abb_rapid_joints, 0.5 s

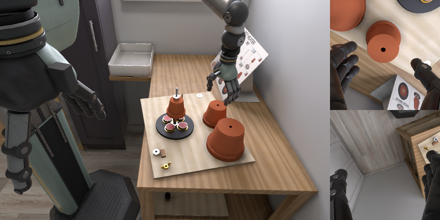R joints 149 57 -126 135 -80 32 72, 376 -279 409, 0 0 -100, 0 100 0, 126, tips 0 -75 145, 23 74 147, 0 74 147, -23 74 147. L joints 96 35 -118 77 -67 10 99, 604 288 162, -1 0 -100, -84 54 1, 89, tips 0 54 145, 23 -53 147, 0 -53 147, -23 -53 147. Torso joints 908. Base. Camera 587 -430 642, -22 73 -64, 95 30 1
T_ROB_R: MoveAbsJ [148.8,56.6,-126.3,135.5,-80.1,31.5,71.6], vmax, fine, tool0;
T_ROB_R: g_MoveTo 126.1;
T_ROB_R: Set_thumb [0.0,-75.3,145.1];
T_ROB_R: Set_index [23.0,73.7,146.7];
T_ROB_R: Set_middle [0.0,73.7,146.7];
T_ROB_R: Set_ring [-23.0,73.7,146.7];
T_ROB_L: MoveAbsJ [95.7,35.2,-118.3,76.6,-67.0,10.4,99.4], vmax, fine, tool0;
T_ROB_L: g_MoveTo 88.9;
T_ROB_L: Set_thumb [0.0,54.0,144.9];
T_ROB_L: Set_index [23.0,-53.0,146.8];
T_ROB_L: Set_middle [0.0,-52.6,146.6];
T_ROB_L: Set_ring [-23.0,-52.8,146.6];
Set_torso [908.1];
Set_base [0.0,0.0,0.0];

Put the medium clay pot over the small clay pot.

T_ROB_R: Set_index [23.0,73.6,146.8];
T_ROB_R: Set_middle [0.0,73.6,146.8];
T_ROB_L: MoveAbsJ [92.0,33.5,-118.5,72.4,-64.5,9.5,98.6], vmax, fine, tool0;
T_ROB_L: g_MoveTo 89.6;
T_ROB_L: Set_thumb [0.0,54.5,144.8];
T_ROB_L: Set_index [23.0,-53.1,146.7];
T_ROB_L: Set_middle [0.0,-52.8,146.4];
T_ROB_L: Set_ring [-23.0,-53.2,146.5];
Set_base [0.0,0.2,0.0];
